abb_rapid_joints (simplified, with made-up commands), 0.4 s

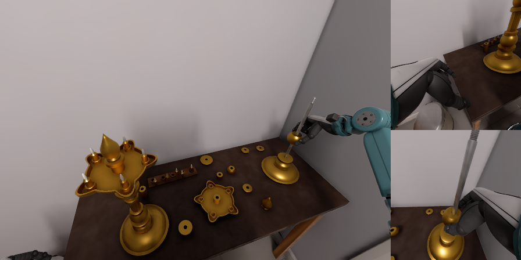R joints 16 47 30 90 59 -76 20, 500 -541 198, 25 43 -87, 87 -50 0, 29, tips 15 15 124, 15 75 125, 6 45 63. L joints -23 41 18 125 65 -55 13, 363 304 82, -1 -49 -87, -100 2 0, 48, tips 15 -4 125, 15 -90 126, 6 -44 74. Torso joints 280. Base. Head -18 38. Camera 161 -27 608, 75 -24 -62, -31 -95 0
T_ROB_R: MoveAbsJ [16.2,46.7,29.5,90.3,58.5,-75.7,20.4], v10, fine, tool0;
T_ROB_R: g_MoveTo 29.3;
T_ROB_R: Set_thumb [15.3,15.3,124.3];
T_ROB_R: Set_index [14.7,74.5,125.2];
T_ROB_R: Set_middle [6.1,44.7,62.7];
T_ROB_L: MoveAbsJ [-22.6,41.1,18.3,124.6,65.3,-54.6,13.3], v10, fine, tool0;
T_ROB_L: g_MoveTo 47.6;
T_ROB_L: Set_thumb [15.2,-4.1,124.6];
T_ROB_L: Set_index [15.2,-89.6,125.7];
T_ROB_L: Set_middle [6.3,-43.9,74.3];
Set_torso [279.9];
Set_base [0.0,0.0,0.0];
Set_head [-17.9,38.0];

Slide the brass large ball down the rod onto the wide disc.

T_ROB_R: MoveAbsJ [13.0,41.0,28.2,84.5,57.0,-66.9,13.1], v200, fine, tool0;
T_ROB_R: g_MoveTo 14.4;
T_ROB_R: Set_thumb [17.4,36.3,120.3];
T_ROB_R: Set_index [17.4,53.9,120.4];
T_ROB_R: Set_middle [6.2,44.7,62.6];
T_ROB_L: MoveAbsJ [-22.7,41.1,18.3,124.6,65.4,-54.5,13.1], v10, fine, tool0;
T_ROB_L: g_MoveTo 47.8;
T_ROB_L: Set_thumb [15.1,-4.2,124.6];
T_ROB_L: Set_index [15.2,-89.8,125.7];
T_ROB_L: Set_middle [6.3,-43.9,74.5];
Set_base [0.0,-0.3,0.0];
